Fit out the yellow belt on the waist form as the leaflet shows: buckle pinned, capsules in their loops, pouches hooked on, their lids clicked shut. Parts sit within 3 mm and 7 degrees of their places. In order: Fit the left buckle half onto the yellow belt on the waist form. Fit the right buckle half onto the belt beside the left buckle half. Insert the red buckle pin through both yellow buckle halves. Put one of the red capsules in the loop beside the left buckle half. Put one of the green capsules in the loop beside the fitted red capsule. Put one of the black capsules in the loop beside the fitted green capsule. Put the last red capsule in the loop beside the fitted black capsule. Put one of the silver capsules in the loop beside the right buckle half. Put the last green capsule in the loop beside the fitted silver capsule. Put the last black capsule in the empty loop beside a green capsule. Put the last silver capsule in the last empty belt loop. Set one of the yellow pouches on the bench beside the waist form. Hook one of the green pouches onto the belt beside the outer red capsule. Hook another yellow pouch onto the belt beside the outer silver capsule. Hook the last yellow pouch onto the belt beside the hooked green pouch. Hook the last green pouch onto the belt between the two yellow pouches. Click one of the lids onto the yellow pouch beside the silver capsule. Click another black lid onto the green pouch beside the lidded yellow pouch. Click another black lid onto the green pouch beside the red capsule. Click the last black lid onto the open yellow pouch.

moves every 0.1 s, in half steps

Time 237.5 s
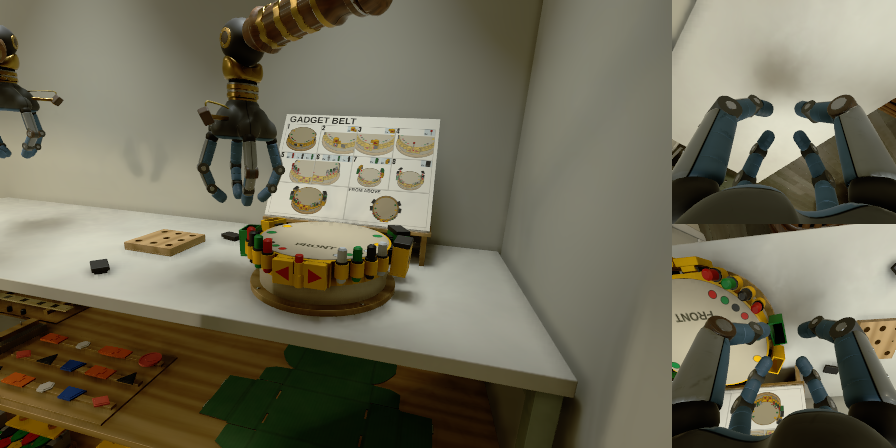C514 R449533426498600498456501590061t500460679i540500679m500541679r460500679e523440355 L276522498500600500597500477049t500535679i534500678m500465679r465500679e309487406

R397526494500490500500
R397530494500492500500
R399530493502492499500
R400528491502492499500e440536555
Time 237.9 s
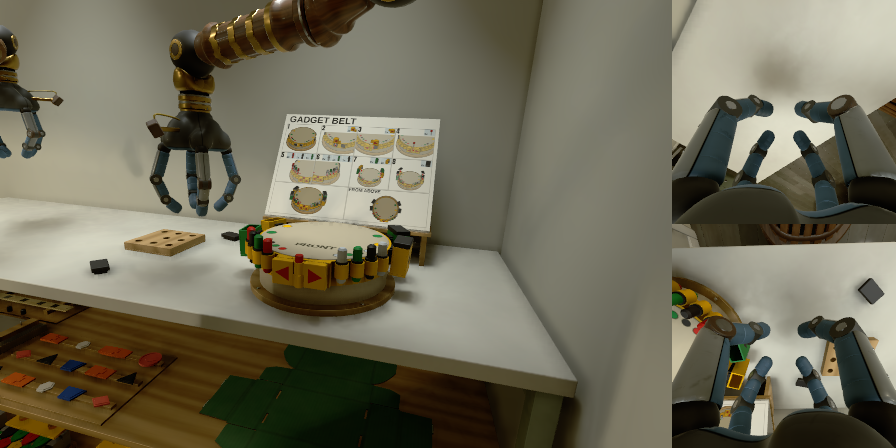C514 R426539425499600498450501586061t500460679i540500679m500541679r460500679e511449368 L276522499500600500597500477049t500535679i534500678m500465679r465500679e309487406

R399528491502492499500e436534556
R399530493502490499500e431536553
R399530493502490499500e428538548
R401528495502492499500e425534545
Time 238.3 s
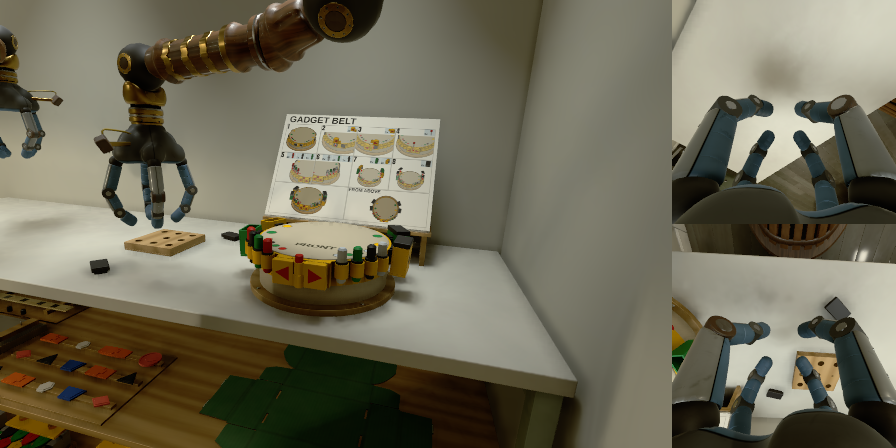C514 R404546424500600499444501583061t500460679i540500679m500541679r460500679e496457380 L276522499500600500597500477049t500535679i534500678m500465679r465500679e309487406

R401530493502492501500e422532543
R405530494502492501500
R416532493502492501500
R434532494502494501500
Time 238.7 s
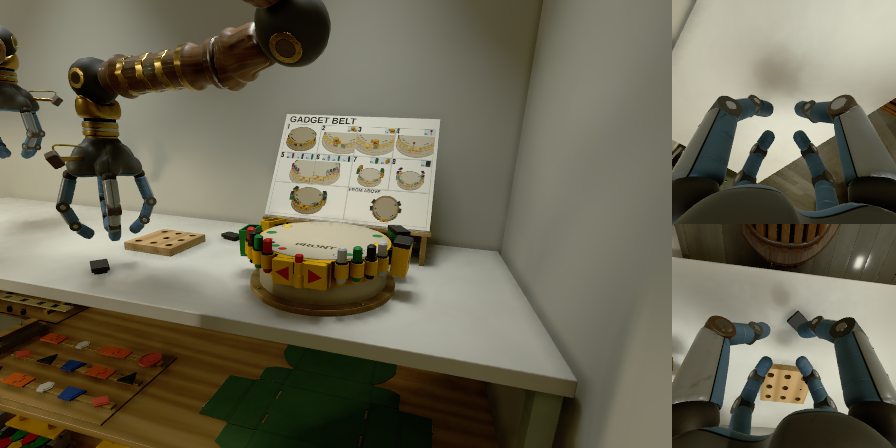C514 R385552423500600499439501580061t500460679i540500679m500541679r460500679e479464388 L275522499500600500597500477049t500535679i534500678m500465679r465500679e309487406

R455530495
R481522497501498502500
R495514497
hold
